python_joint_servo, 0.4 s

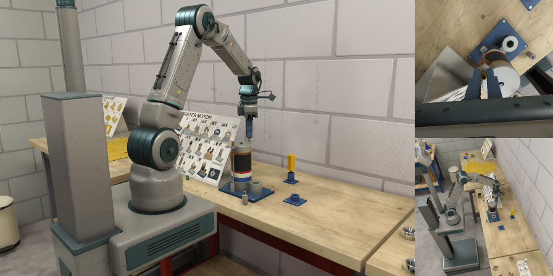R joints -9 24 2 101 -1 55 -129, 550 89 219, 0 0 -100, -64 -77 1, 9. Torso joints 580. Base. Camera -403 -743 500, 65 73 -22, 74 -67 -3
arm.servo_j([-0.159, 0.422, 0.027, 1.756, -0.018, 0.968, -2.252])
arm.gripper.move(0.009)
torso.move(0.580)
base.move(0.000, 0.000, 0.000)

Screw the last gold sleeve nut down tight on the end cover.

arm.servo_j([-0.159, 0.434, 0.029, 1.763, -0.019, 0.949, -2.250])
arm.gripper.move(0.000)
